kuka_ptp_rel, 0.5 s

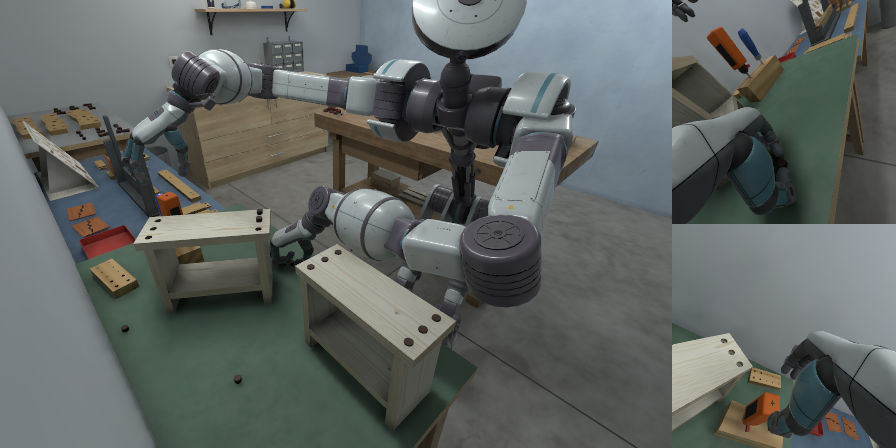R joints 129 78 -88 113 63 -78 52, 706 -488 295, 4 -8 -100, 95 -30 6, 70, tips 21 13 153, 30 103 155, 6 103 155. L joints 107 13 -103 115 40 -60 63, 517 -250 0, 0 0 -100, -60 80 0, 10, tips 24 -37 133, 26 -80 135, 9 -54 93. Torso joints 420. Base. Camera 1047 360 646, -65 -54 -53, -64 77 0

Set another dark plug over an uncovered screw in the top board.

R: GRIP(69.8)
L: PTP_REL {A1 0.04, A2 0.21, A3 0.21, A4 0.27, A5 -0.02, A6 -0.02, A7 0.03}
L: GRIP(0.4)
L: SET_thumb({thumb_x 0.1, thumb_y -3.0, thumb_z 0.0})
L: SET_index({index_x 1.0, index_y 7.3, index_z -0.3})
